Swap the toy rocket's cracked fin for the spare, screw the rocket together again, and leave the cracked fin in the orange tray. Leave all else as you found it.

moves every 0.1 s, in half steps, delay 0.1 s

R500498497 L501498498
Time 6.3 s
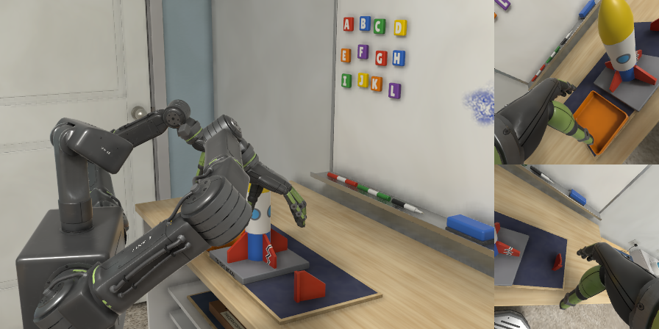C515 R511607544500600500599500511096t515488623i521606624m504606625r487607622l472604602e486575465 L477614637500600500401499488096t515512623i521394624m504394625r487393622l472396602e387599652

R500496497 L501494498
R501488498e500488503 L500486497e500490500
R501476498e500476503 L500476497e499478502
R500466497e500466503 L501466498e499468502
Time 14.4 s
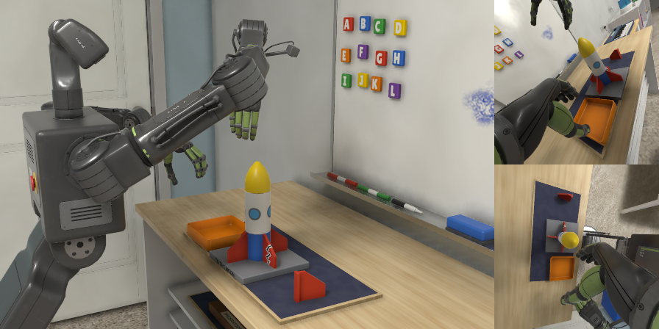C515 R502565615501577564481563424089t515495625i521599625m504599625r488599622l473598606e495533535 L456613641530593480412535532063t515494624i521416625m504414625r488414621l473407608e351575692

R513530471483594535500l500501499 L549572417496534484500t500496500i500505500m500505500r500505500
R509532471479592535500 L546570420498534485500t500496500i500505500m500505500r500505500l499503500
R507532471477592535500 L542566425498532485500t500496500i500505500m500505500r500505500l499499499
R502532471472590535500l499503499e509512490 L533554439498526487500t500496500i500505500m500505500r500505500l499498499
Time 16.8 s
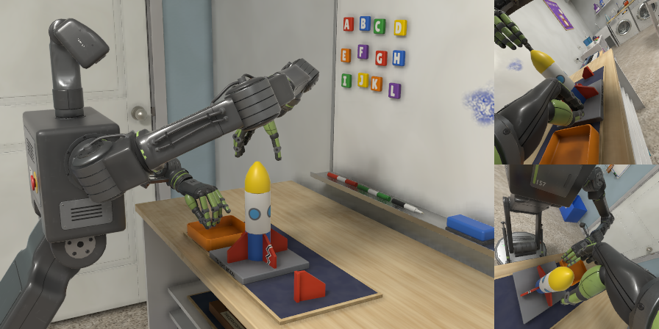C515 R505583600500600500407500536089t515495625i521599625m504599625r488599622l472599605e501541527 L471635615536587465437550560000t515462625i521449626m504449626r488449622l472410609e378605691

R496532499 L513512479t500495498i500502499m500501499
R496554499t500504500i500495500m500495500r500495500l500496502 L522522469t501492497i500505498m500502499
R499566498t500503500i500495500m500495500r500495500l500496501 L529530461t500497498i500503498
R499562498t500504500 L526538464t500497499i500503499m500501500
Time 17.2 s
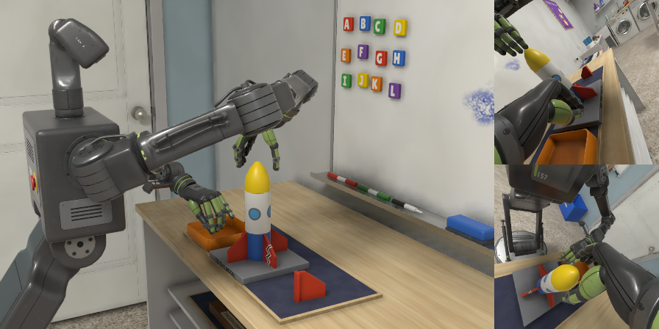C515 R505591600500600500407500536079t515499625i521593625m504594625r488594622l472595607e502544527 L474639611536587465437550560000t515459624i521449626m504450625r488449622l472410609e382609689

R497550497i500498500 L516544476
R497532497i500499500 L506542487
Rt500507500i500496500m500497500 L502532494
R498500499t500501500i500499500m500499500 L499522498
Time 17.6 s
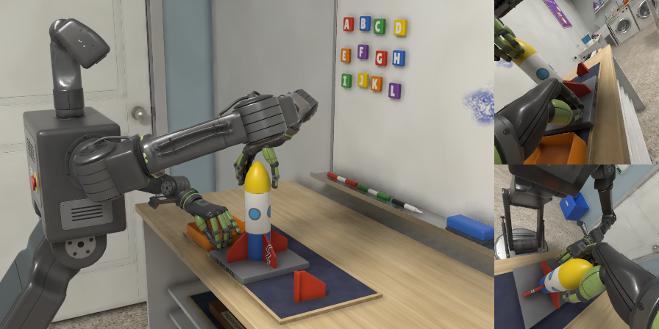C515 R505601600500600500407500536072t515503625i521590625m504591625r488591622l472592608e504549526 L478648606536587465437550560000t515459624i521449626m504450625r488449622l472410609e386617684

Rt500507500i500497500m500498500 L496520499t501495498i499504498m500501499
Rt500497500i500502500m500501500l501499501 L498522499t502492497i499508497m500503498
Ri500502500 Lt502490496i499510496m500504498
Rl501498501 Lt502493497
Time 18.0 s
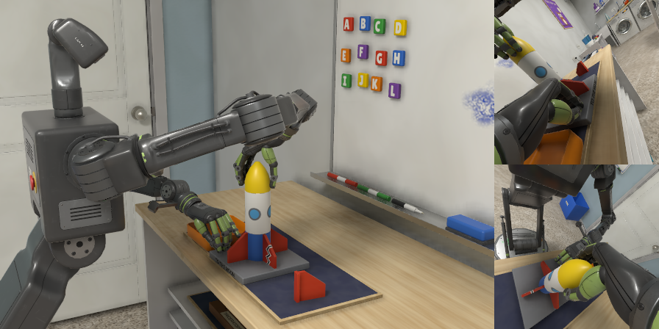C515 R505601600500600500407500536067t515506625i521588625m504589625r488591622l472592608e504549526 L478650606537586465438551559000t515452621i522446626m504449625r488449622l472410609e386617684

Rl500501500 Lt501498500r500504500
Lt501501501i498510497m500503500
Rt500503500i500495500m500495500r500495500l499496501 L498514499
R501498496l500495501
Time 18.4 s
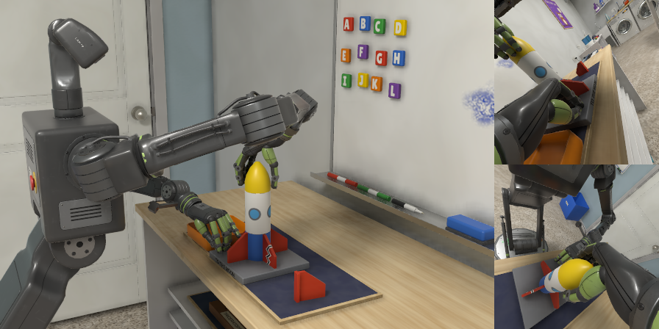C515 R505601600500600500407500536071t515503625i521590625m504590625r488591622l473592608e504549526 L478650606537586465438551559000t515452622i522447627m504450625r488452622l472410609e386617684

R503498497i500495500m500495500r500495500l500496500
Rt500503500i500495500m500495500r500495500l500500499
R501498498500498500500i500499500m500499500r500495500l499502499
Rt500503500i500501500r500495500l499503498
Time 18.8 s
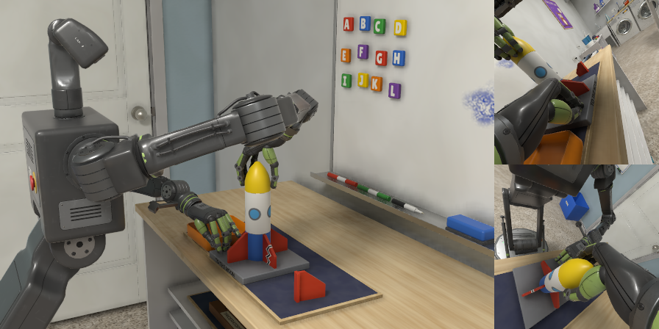C515 R505601600500600500406500535063t515507625i521585625m504585625r488584622l474583611e504549526 L478649606537586465438552559000t515453622i522447626m504450626r488453622l472410609e386617684

Rt500503500i500501500m500501500r500495500l499503498
R501500498500498500500t500503500r500495500l499504498
R501502498500492500500t500504500r500495500l499508498
R501502498500480500500r500495500
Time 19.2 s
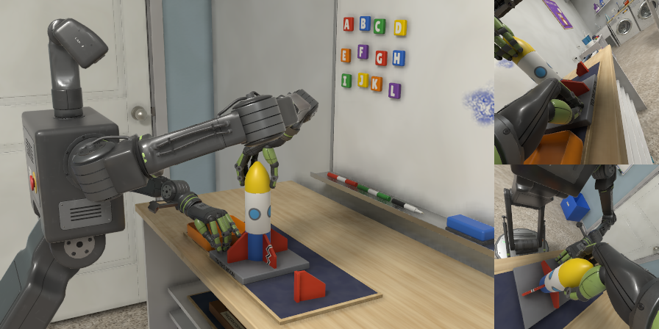C515 R505601600500600500406500534061t515510625i521586625m504586625r488578622l474583611e504550526 L478649606537586464438552559000t515453622i522447626m504450626r488453622l472410609e386617684

R501502498500464500500t500502500i500498500m500499500r500504500
R501502496500448500500t500511499i500493500m500496500
R502502499500436500500t500519497i500488499m500494499
R502500499500432500500t501522497i500487500m500492499r500501500l500499500
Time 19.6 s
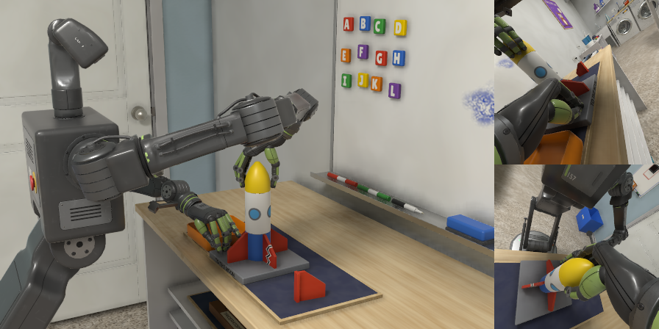C515 R505602600500600500400500504059t515512625i521586625m504586625r488580622l472590609e503551533 L478649606537586464438552559000t515453622i522447626m504450626r488453622l472410609e386617684

R502500499501426498500t501522496i500485499m500490499r500497500
R502500499501416498500i500484499e476492566
R502498501500406500500m501490499l500498500e457458571
R502498501500398500500r500497499e446436567
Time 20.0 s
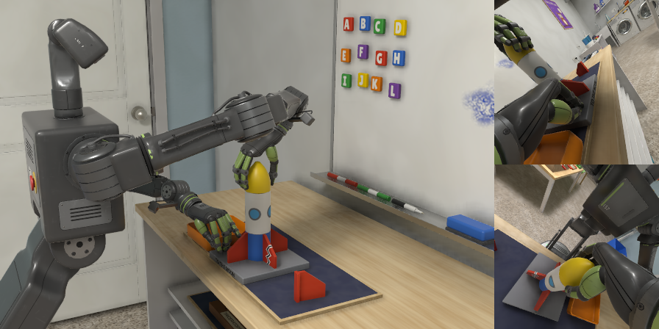C515 R506602600500600500415500447057t515514624i521586625m503586625r488579622l473589609e500552547 L478649606537586464438552559000t515453622i522447626m504450626r488453622l472410609e386617683

R502496501501392498500e452442546
R500496500502388499500
R501496498502386499500i499484499r500498500l500499500
R501496498502386499500e486458485
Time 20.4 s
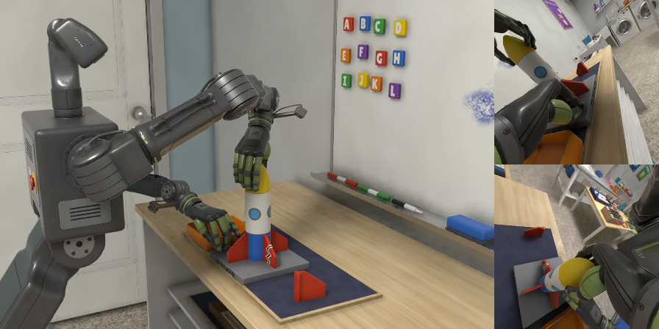C515 R505601601499600500479500402057t515513624i521586625m504586625r487578621l473587609e491541557 L478649606538586464438552559000t515453622i522447626m504450626r488453622l472410609e386617683

R500496500502386499500
R500496500502386499500r500499500l500499500
R500496500502386501500
R500496500502388501500e510470432
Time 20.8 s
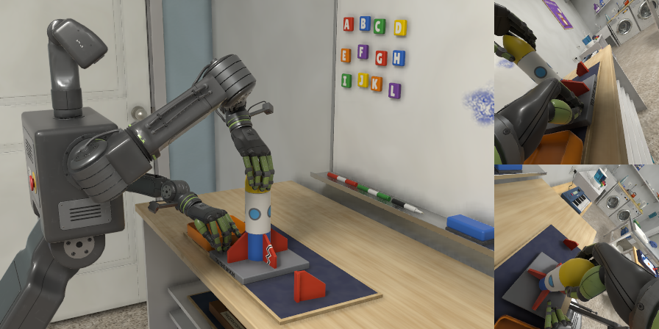C515 R505601601500600499560499420057t514513624i521585625m504585625r487577621l473585609e489533551 L478649606538586465438552559000t514453622i522447626m504450626r488453622l472410609e386617683

R498496499504388501500t503523497i500486499r501500500l500499500
R499496498504386501500
R499496498504386501500
R499496498502388501500e523518390
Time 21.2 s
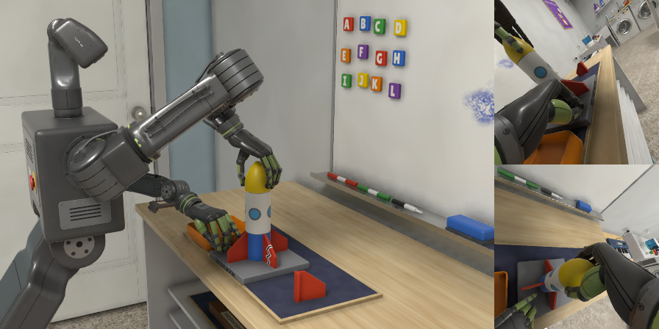C515 R504601600500600499600500492057t515512625i521585625m504585625r488578621l473584609e493529534 L478649606538586465438552559000t514453622i522447626m504450626r488453622l472410609e386617683

R499496498501388502500
R501496496501394502500
R501496496502400501500e512542414
R501496498500408500500t501524496m501492499r500499500l500499500
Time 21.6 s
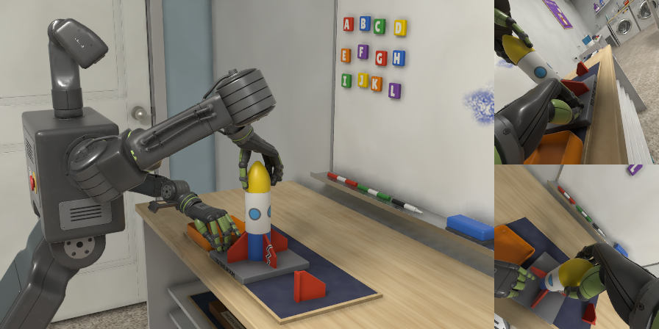C515 R505601600500600500574500567057t516512625i521585625m504584625r488578621l473584609e498536511 L478649606537586465438551559000t514453622i522447626m504450626r488453622l472410609e386617684

R501496502500416500500
R501496502502434501500
R501496502502466501500
R501496502500490500500
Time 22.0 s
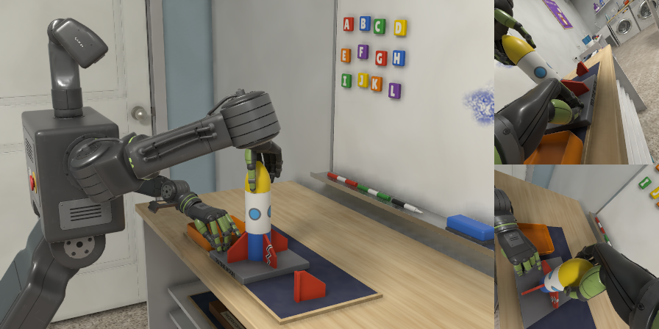C515 R505601600500600501529499596057t517512625i521584625m504584625r488577621l473583609e500544501 L478649606537586465438551559000t514453622i522447626m504450626r488453622l472410609e386617684

hold
hold
R500498500500500500500
hold
Rt499524496r499501500l500499500
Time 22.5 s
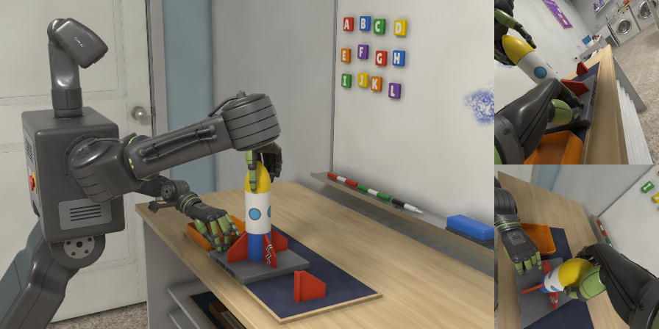C515 R505601600500600501527499596057t517512625i521584625m504584625r488577621l473583609e500546500 L478649606537586465438551559000t514453622i522447626m504450626r488453622l472410609e386617684

hold
R500498500500500500500
hold
Rt499524496r500499500l500499500
Li499509497
Rt499518497i499490499m500494499 Lt501500500
R499498502498502499500t500506500i500497500m500498500r500501500
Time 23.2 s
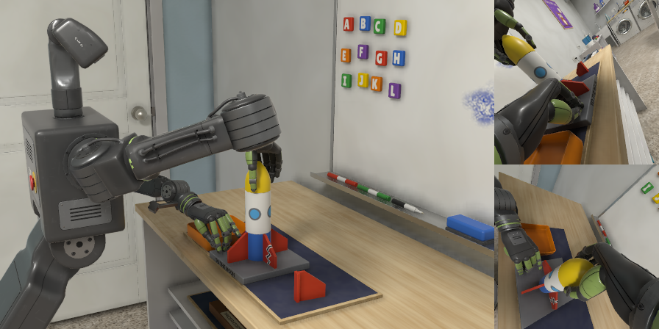C515 R505601600500600501527499596057t516512625i521584625m504584626r487577621l473581609e500546500 L478649606537586465438551559000t514453622i522447626m504450626r488453622l472410609e386617684

R499496502498508501500t500499500i500501500m500501500r500502500l500502500
R500496500498530501500t500497500i500504500m500504500r500504500l500504500
R498498499498554499500t501496500i500506500m500506500r500506500l500506500
R494498498498574499500t500491500i500508500m500507500r500513500l500508499
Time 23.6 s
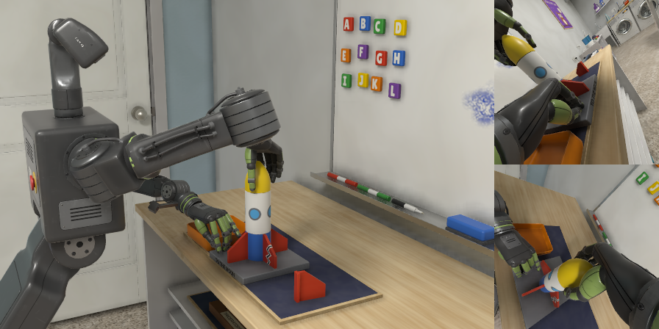C515 R505601600500600500541500591063t515508625i521587625m504586626r487580621l472584609e500544502 L478649606537586465438551559000t514453622i522448626m504450626r488453622l472410609e386617684

R494500498500586500500t500492500i500504500m500504500
R498500501500594500500t499496500i500501500
R499500502498604499500
R499500502498610499500l500501500
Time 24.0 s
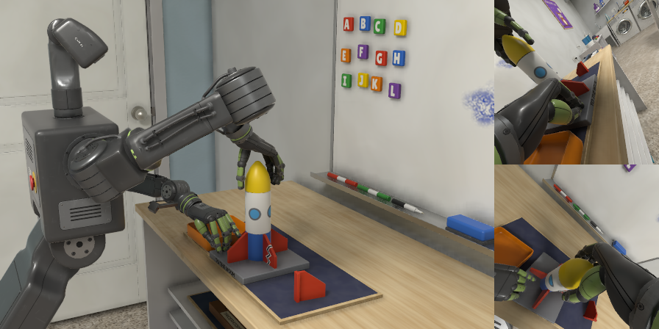C515 R504601600499600500588500547075t515501625i521592626m504591626r487591622l472591608e498535512 L478649606537586465438552559000t514453622i522448626m504450626r488453622l472410609e386617683

R499500502498612499500t500501500
R501500502498612499500l500502499
R502502501498612501500
R502502499498614501500e479510590
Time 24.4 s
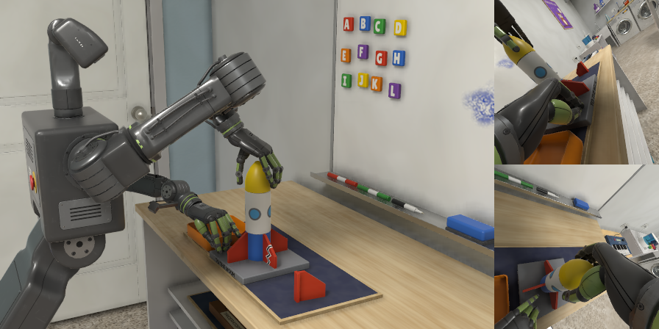C515 R505601601500600501594500466074t515502625i521592626m504591626r487592621l472592608e494531535 L478649606537586465438552559000t514453622i522448626m504450626r488453622l472410609e386617683

R502500499498612499500
R501498498498612499500
R501500496500610500500
R503500497500610500500
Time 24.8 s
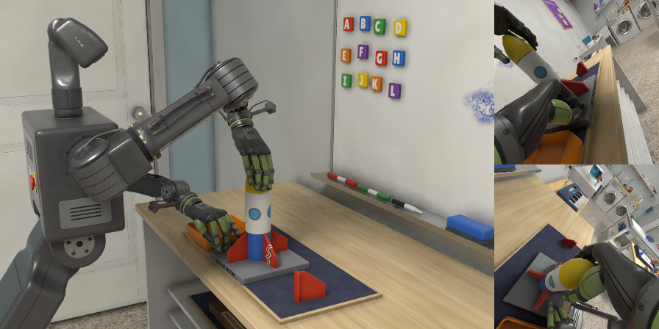C515 R505601601500600500537500407074t515502625i521592626m504591626r487592621l473590609e491535551 L478649606538586464438552559000t514453622i522448626m504450626r488453622l472410609e386617683

R505500497500610500500e500530527
R504498495500612500500
R502498494500612500500e511518497
R502498494500612500500
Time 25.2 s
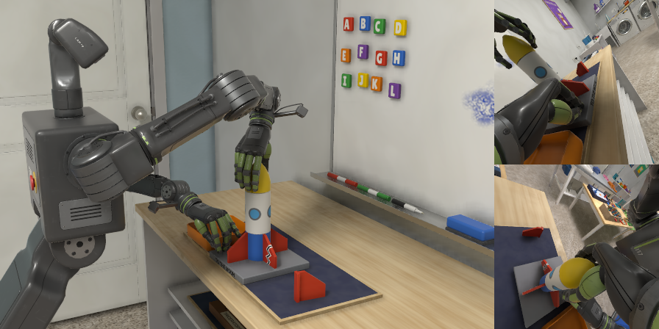C515 R506601601500600500456500410074t515502625i521592626m504591626r487592621l473590609e491541557 L478649606538586464438552559000t514453622i522448626m504450626r488453622l472410609e386617683

R502498494500610500500
R500500494500610500500
R498500493500612500500e537504415
R497496495500608500500
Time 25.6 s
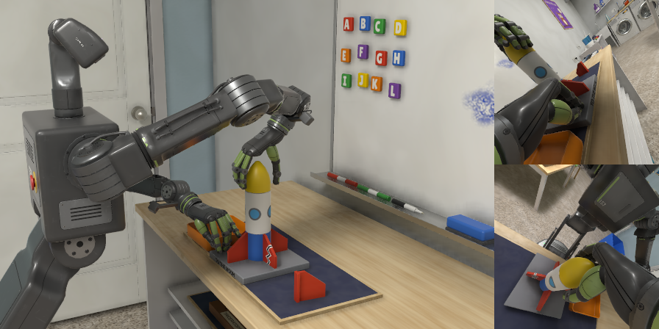C515 R506601600500600500404500472074t515502625i521592626m504591626r487592621l473590609e496543548 L478649606537586464438552559000t514453622i522448626m504450626r488453622l472410609e386617683

R495496494500600500500
R492498498500576500500
R494498498502536501500
hold
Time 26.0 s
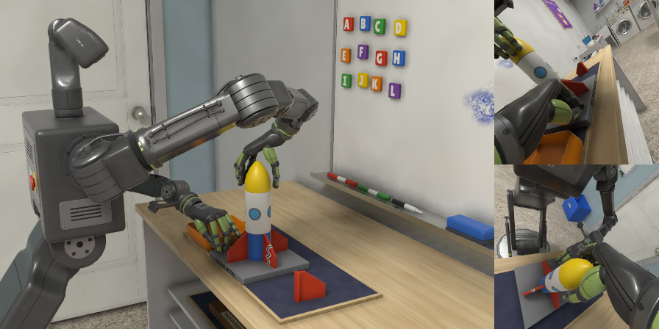C515 R505601600500600499406500535074t515502625i521592626m504591626r487592621l473590609e500540530 L478649606537586465438552559000t514453622i522448626m504450626r488453622l472410609e386617684

hold
hold
hold
Rt500503500i500496500m500495500r500495500l499496500
Rl499496500
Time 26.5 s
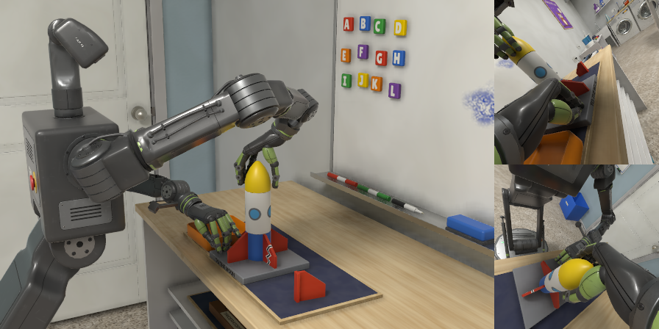C515 R505601600500600500407500536074t515502625i521591626m504591626r487591621l473590609e500540529 L478649606537586465438552559000t514453622i522448626m504450626r488453622l472410609e386617683

Ri500496500m500495500r500495500l499497500
R501498498500494500500t500503500i500496500m500495500r500495500l500501499
R502498499500470500500i500496500m500495500r500495500l499503498
R502500499500444500500t500503500i500495500m500500499r500495500l499504498
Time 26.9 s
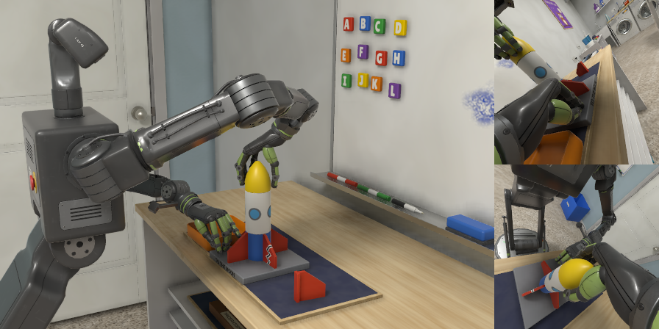C515 R505601600500600500405500531065t515505625i521586626m504585626r487585621l473582611e500540529 L478649606537586465438552559000t514453622i522448626m504450626r488453622l472410609e386617683

R504500499500416500500t500503500i500501500r500495500l499508498
R504500499501398498500t500503500i500501500r500495500
R504500501500390500500t499504500r500495500
R502500501500388500500i499500500m500500501r500495500e471504575
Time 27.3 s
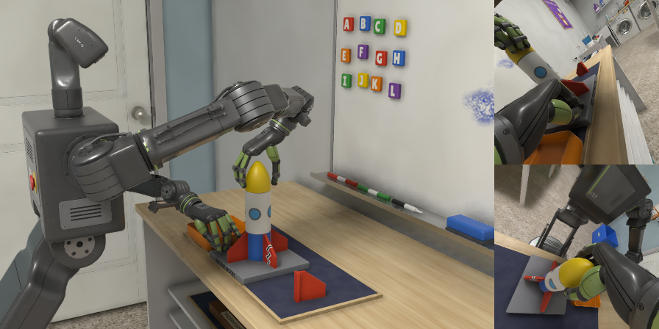C515 R506601600500600500406500467064t515509625i521588625m504587625r487579622l472589609e499545544 L478649606537586464438552559000t514453622i522448626m504450626r488453622l472410609e386617683

R500500500500388500500t500504499r501500500e461476559
R500498500501388498500r500501500e460460540
R498498499501388498500t500504500i501500500m501500500
R499500498502388501500t500502500i501498500m501499499r500504500
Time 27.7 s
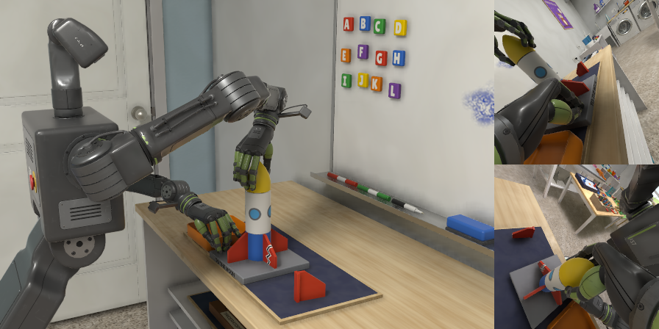C515 R506601601500600500461500408061t515512624i520589625m503588626r487579622l472590609e492542557 L478650606538586464438552559000t514453622i522448626m504450626r488453622l472410609e386617683

R499500498502388501500t500507500i500495500m501497499e488462484
R499498498502390501500t501513498i500492500m500495499
R499498498500390500500t501514498
R499498498500388500500t501515498i500493500m500495500r500498500
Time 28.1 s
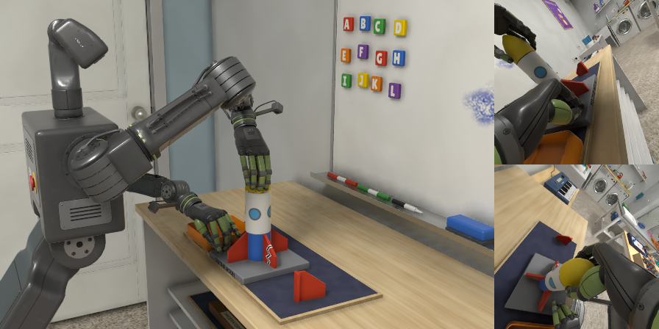C515 R505601601500600500542500409059t515513624i521587625m504587625r487582622l472590609e489534553 L478650606538586464438552559000t514453622i522448626m504450626r488453622l472410609e386617683

R499498498500388500500
R499498496502390501500i500493500e513478423
R499498496502390501500
R499498496502388501500
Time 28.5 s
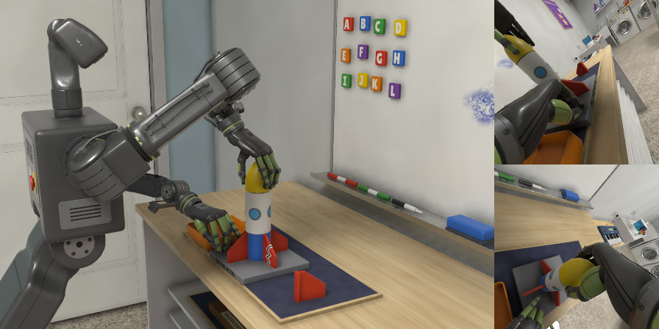C515 R504601601500600500596500471058t515513624i521587625m503587625r487581622l472590609e492529539 L478650606538586465438552559000t514453622i522448626m504450626r488453622l472410609e386617683

R499498496502388501500
R502498494502390501500e523532390
R502498494502396501500
R501498496502402501500
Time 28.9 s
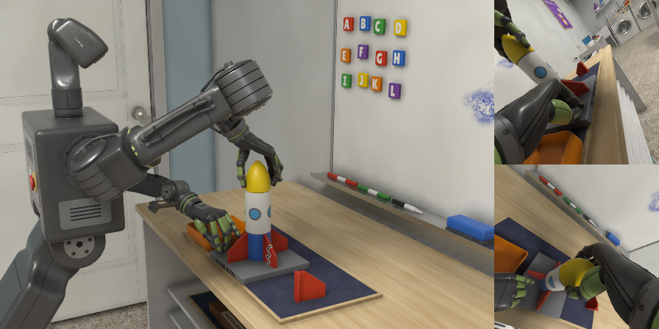C515 R504601600500600500586500551058t516513624i521587625m504587625r487580622l472590609e497533517 L478649606538586465438552559000t514453622i522448626m504450626r488453622l472410609e386617683

R502498499500408500500
R504498501500416500500
R504496501502432501500
R503496503502464501500
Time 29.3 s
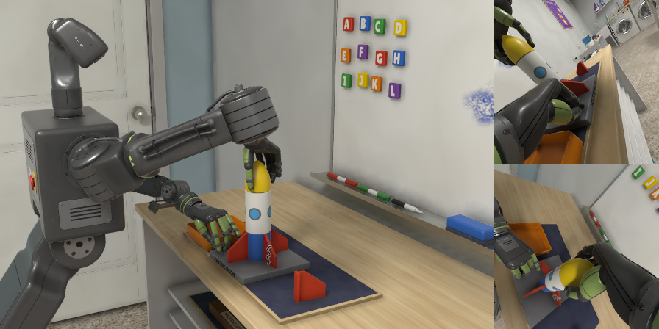C515 R504601600500600500537500593058t516513624i521586625m504587625r487580622l472590609e500543502 L478649606538586465438551559000t514453622i522448626m503450626r488453622l472410609e386617684

hold
R501498502500498500500
hold
Rt498515498
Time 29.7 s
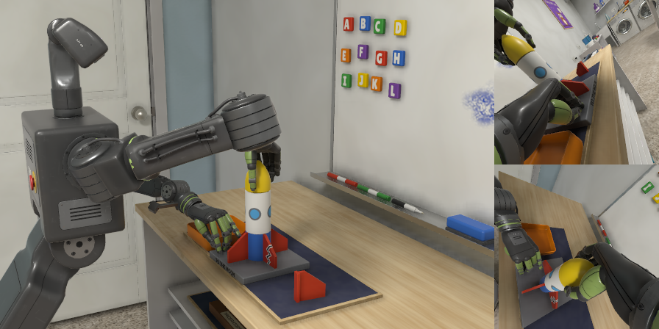C515 R505601600500600501527499596058t516513624i521586625m504586625r487580622l472590609e500546501 L478649606538586465438551559000t514453622i522448626m504450626r488453622l472410609e386617683

R500500500500500500500
hold
hold
hold
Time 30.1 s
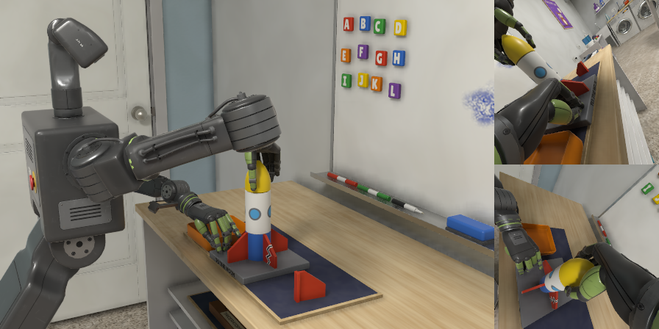C515 R504601600501600501527499596058t515513624i521586625m504586625r487580622l472590609e500546500 L478649606538586465438552559000t514453622i522448626m503450626r488453622l472410609e386617683

R501498502t499511499i500496500m500497500
R501498502498508501500t500503500i500499500m500499500
R502498501498532501500t500499500i500501500m500501500r500501500l500501500
R500498500498556499500t500497500i500504500m500504500r500504500l500503499
R496498499500574500500t500494500i500506500m500506500r500507500l500505498e496472534
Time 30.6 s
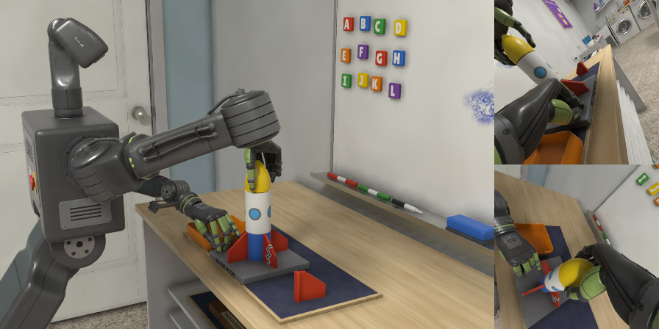C515 R505601600500600500541500591061t515511624i521587625m504587625r487581622l472590609e500544501 L478649606537586465438551559000t514453622i522448626m504450626r488453622l472410609e386617683

R496498501500586500500t501490500i500506500m500504500r500510500
R498500501500596500500t500492500i500502500r500508500l500501500
R499500502498606499500t500496500
R501500502498612499500
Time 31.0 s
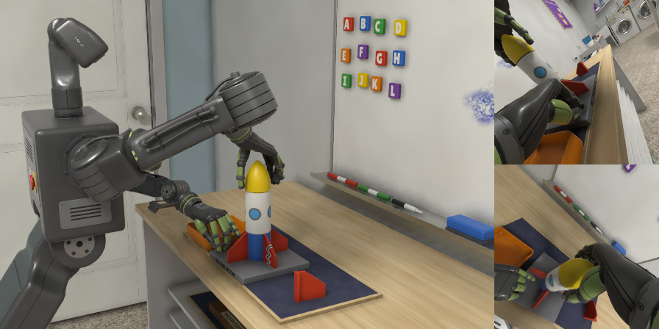C515 R504601600500600501588500547075t515502624i521592625m504591625r487591622l472593608e499537512 L478649606537586465438551559000t514453622i522448626m504450626r488453622l472410609e386617683

R501498502498612499500e476470614
R499500502498612501500e470478610
R500500500498614501500
R502498499496614499500
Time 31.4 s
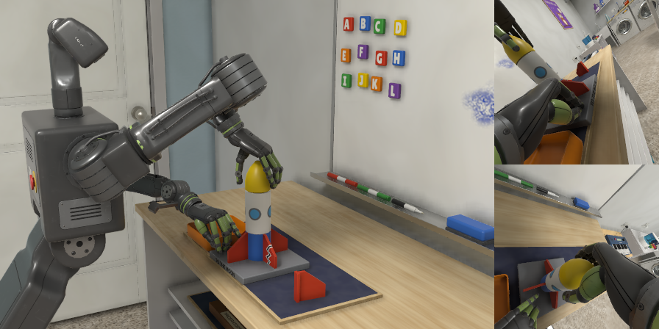C515 R504601601500600501594501466075t515502624i521592625m504591625r487592622l472593608e495531534 L478649606538586465438552559000t514453622i522448626m504450626r488453622l472410609e386617683

R502500499496612499500
R502500499498610499500e487524563
R503500497500610500500
R503498497500612500500
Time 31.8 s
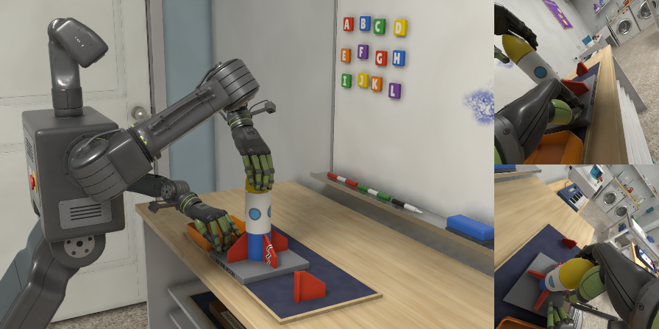C515 R505601601500600500537500407075t515502624i521592625m504591625r487592622l472593608e491535551 L478649606538586464438552559000t514453622i522448626m504450626r488453622l472410609e386617683

R504500495500612500500e500528527
R504500495500610500500e500518515
R501498496500610500500
R502498494500610500500
